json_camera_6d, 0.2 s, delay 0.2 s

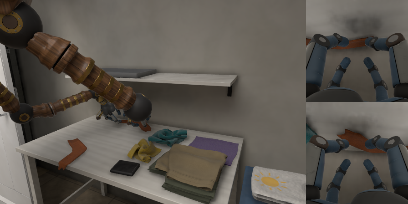R -73 132 1391, 26 62 74, -45 -60 66, 57, tips 0 -38 179, 38 0 179, 0 39 179, -38 0 179. L -247 110 1506, 46 61 65, -87 46 18, 58, tips 0 39 179, 39 0 179, 0 -38 178, -39 0 179. Base. Camera 545, -3 -97 -25
{"right": {"position": [-0.073, 0.132, 1.391], "rotation": [-0.855, 0.506, -0.116, -0.447, -0.604, 0.660], "gripper": 0.057, "thumb": [0.000, -0.038, 0.179], "index": [0.038, 0.000, 0.179], "middle": [0.000, 0.039, 0.179], "ring": [-0.038, 0.000, 0.179]}, "left": {"position": [-0.247, 0.110, 1.506], "rotation": [0.185, 0.650, -0.737, -0.870, 0.457, 0.185], "gripper": 0.058, "thumb": [0.000, 0.039, 0.179], "index": [0.039, 0.000, 0.179], "middle": [0.000, -0.038, 0.178], "ring": [-0.039, 0.000, 0.179]}, "base": [0.000, 0.000, 0.000]}

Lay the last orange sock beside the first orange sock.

{"right": {"position": [-0.061, 0.128, 1.418], "rotation": [-0.855, 0.506, -0.114, -0.446, -0.604, 0.661], "gripper": 0.058, "thumb": [0.000, -0.039, 0.179], "index": [0.039, 0.000, 0.179], "middle": [0.000, 0.039, 0.179], "ring": [-0.038, 0.000, 0.179]}, "left": {"position": [-0.220, 0.103, 1.550], "rotation": [0.212, 0.657, -0.724, -0.865, 0.470, 0.174], "gripper": 0.058, "thumb": [0.000, 0.040, 0.179], "index": [0.040, 0.000, 0.179], "middle": [0.000, -0.038, 0.178], "ring": [-0.038, 0.000, 0.179]}, "base": [0.000, 0.000, 0.000]}
